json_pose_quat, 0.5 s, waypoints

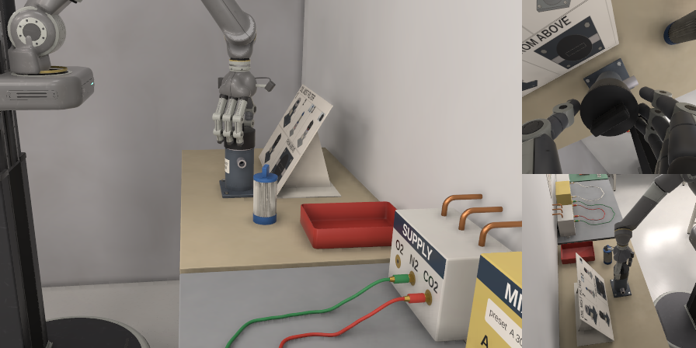R 576 11 174, 0 0 -100, -52 -85 0, 97, tips 0 -61 176, 30 59 178, 0 59 178, -30 58 178. Base. Camera 430 -1439 508, 14 94 -30, 99 -14 2
{"arm": {"position": [0.576, 0.011, 0.174], "rotation": [0.000, -0.963, 0.269, 0.001], "gripper": 0.097, "thumb": [0.000, -0.061, 0.176], "index": [0.030, 0.059, 0.178], "middle": [0.000, 0.059, 0.178], "ring": [-0.030, 0.058, 0.178]}, "base": [0.000, 0.000, 0.000]}

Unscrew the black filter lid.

{"arm": {"rotation": [-0.001, -0.785, 0.619, 0.000], "gripper": 0.087, "thumb": [0.000, -0.056, 0.176], "index": [0.030, 0.054, 0.178], "middle": [0.000, 0.054, 0.178], "ring": [-0.030, 0.053, 0.178]}}
